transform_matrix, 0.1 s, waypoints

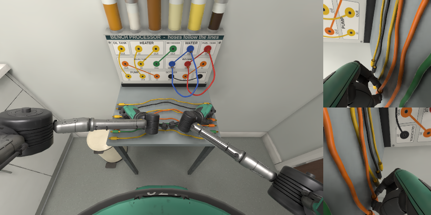R 451 -236 12, -5 -71 -70, 98 -16 9, 0, tips 12 37 123, 15 60 126, 7 45 63, -10 43 56, -22 42 51. L 441 181 14, -6 71 -70, -98 -17 -10, 0, tips 9 -37 124, 18 -58 126, 6 -45 62, -10 -43 56, -22 -42 51. Base. Head 0 50. Camera 101 0 579, 60 0 -80, 0 -100 0
right matrix: 0.179 0.983 -0.049 0.451 0.686 -0.160 -0.710 -0.236 -0.706 0.093 -0.702 0.012; gripper: 0.000; thumb: 0.012 0.037 0.123; index: 0.015 0.060 0.126; middle: 0.007 0.045 0.063; ring: -0.010 0.043 0.056; little: -0.022 0.042 0.051
left matrix: 0.189 -0.980 -0.056 0.441 -0.682 -0.172 0.711 0.181 -0.707 -0.096 -0.701 0.014; gripper: 0.000; thumb: 0.009 -0.037 0.124; index: 0.018 -0.058 0.126; middle: 0.006 -0.045 0.062; ring: -0.010 -0.043 0.056; little: -0.022 -0.042 0.051
base: 0.000 0.000 0.000
head: 0.002 0.872

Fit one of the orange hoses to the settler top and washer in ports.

right matrix: 0.178 0.983 -0.053 0.451 0.686 -0.163 -0.710 -0.238 -0.706 0.090 -0.703 0.018; thumb: 0.016 0.054 0.118; index: 0.019 0.041 0.118; ring: -0.011 0.042 0.056; little: -0.021 0.042 0.052
left matrix: 0.181 -0.981 -0.065 0.439 -0.683 -0.173 0.710 0.183 -0.708 -0.084 -0.702 0.020; thumb: 0.016 -0.054 0.117; index: 0.020 -0.039 0.118; middle: 0.006 -0.045 0.063; little: -0.021 -0.041 0.052
